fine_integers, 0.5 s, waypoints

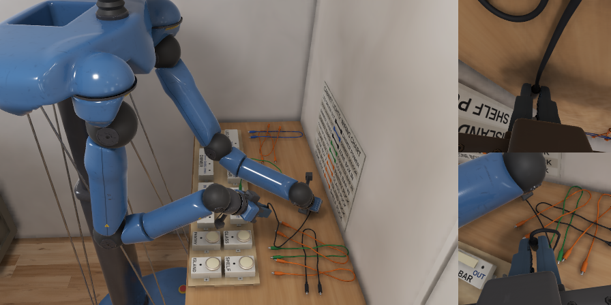R 442 -61 204, 59 49 -64, 64 -77 0, 10. L 619 156 30, 30 55 -78, -91 40 -6, 10. Base. Camera 436 -912 1059, -10 80 -60, 99 13 1
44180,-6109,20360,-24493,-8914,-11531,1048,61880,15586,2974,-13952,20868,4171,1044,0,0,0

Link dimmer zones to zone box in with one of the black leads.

45325,-6593,24726,-24249,-8579,-12573,40,61842,14588,11903,-19426,17235,-856,16,-7,-1,-10
